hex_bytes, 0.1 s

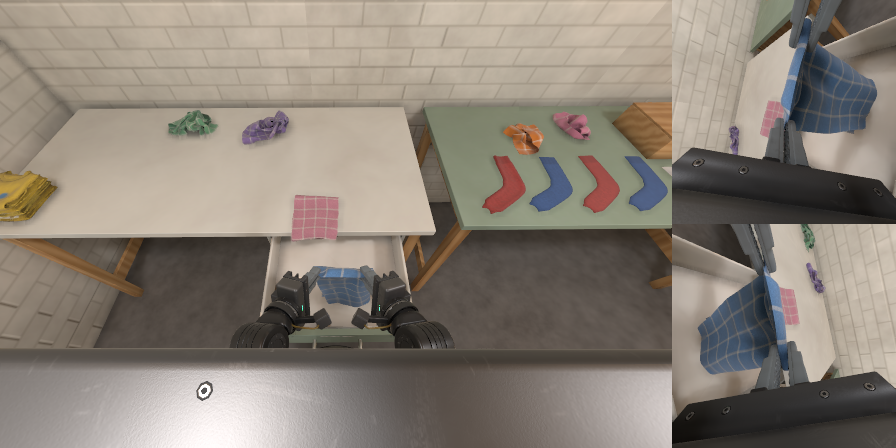R 70 563 221, -37 48 80, 0 -86 52, 11. L -50 563 221, 37 48 80, 0 86 -51, 4. Base. Head 0 57. Camera 1528, 0 84 54, 100 0 0

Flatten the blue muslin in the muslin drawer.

800800800800800800F06800800800800800800F19800800800800800
